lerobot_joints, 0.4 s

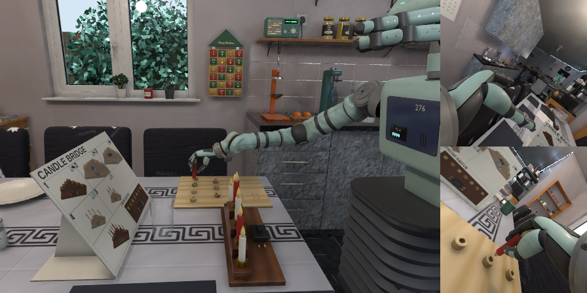R joints 41 46 -26 70 28 -39 52, 686 -382 81, 41 -5 -91, 90 -12 42, 10, tips 12 28 104, 21 49 105, 5 51 105. L joints 14 77 34 138 69 -85 156, 457 356 504, 85 -51 -15, -52 -85 -4, 81, tips 13 10 103, 18 -89 104, 3 -89 105. Torso joints 233. Base. Camera 637 672 464, -5 -96 -26, -100 5 2
{"right_j1.pos": 40.9, "right_j2.pos": 46.0, "right_j3.pos": -26.5, "right_j4.pos": 70.2, "right_j5.pos": 27.9, "right_j6.pos": -39.2, "right_j7.pos": 52.0, "right_grip.pos": 12, "right_thumb_x.pos": 12.5, "right_thumb_y.pos": 27.7, "right_thumb_z.pos": 104.0, "right_index_x.pos": 20.5, "right_index_y.pos": 48.7, "right_index_z.pos": 105.2, "right_middle_x.pos": 4.6, "right_middle_y.pos": 51.2, "right_middle_z.pos": 104.6, "left_j1.pos": 14.2, "left_j2.pos": 76.5, "left_j3.pos": 34.3, "left_j4.pos": 138.0, "left_j5.pos": 68.7, "left_j6.pos": -85.0, "left_j7.pos": 156.4, "left_grip.pos": 100, "left_thumb_x.pos": 12.7, "left_thumb_y.pos": 10.3, "left_thumb_z.pos": 103.3, "left_index_x.pos": 17.8, "left_index_y.pos": -89.0, "left_index_z.pos": 104.3, "left_middle_x.pos": 3.4, "left_middle_y.pos": -89.5, "left_middle_z.pos": 105.3, "t1.pos": 233.0, "forward.pos": 0.0, "left.pos": 0.0, "turn_left.pos": 0.0}

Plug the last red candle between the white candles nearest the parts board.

{"right_j1.pos": 41.2, "right_j2.pos": 48.3, "right_j3.pos": -26.3, "right_j4.pos": 75.0, "right_j5.pos": 30.7, "right_j6.pos": -43.3, "right_j7.pos": 53.0, "right_grip.pos": 0, "right_thumb_x.pos": 13.6, "right_thumb_y.pos": 37.5, "right_thumb_z.pos": 100.9, "right_index_x.pos": 19.4, "right_index_y.pos": 43.7, "right_index_z.pos": 103.6, "right_middle_x.pos": 4.6, "right_middle_y.pos": 46.9, "right_middle_z.pos": 103.0, "left_j1.pos": 14.1, "left_j2.pos": 76.5, "left_j3.pos": 34.4, "left_j4.pos": 138.1, "left_j5.pos": 68.8, "left_j6.pos": -85.0, "left_j7.pos": 156.4, "left_grip.pos": 100, "left_thumb_x.pos": 12.7, "left_thumb_y.pos": 10.2, "left_thumb_z.pos": 103.3, "left_index_x.pos": 17.8, "left_index_y.pos": -89.0, "left_index_z.pos": 104.3, "left_middle_x.pos": 3.4, "left_middle_y.pos": -89.4, "left_middle_z.pos": 105.3, "t1.pos": 232.8, "forward.pos": 0.0, "left.pos": 0.0, "turn_left.pos": 0.0}
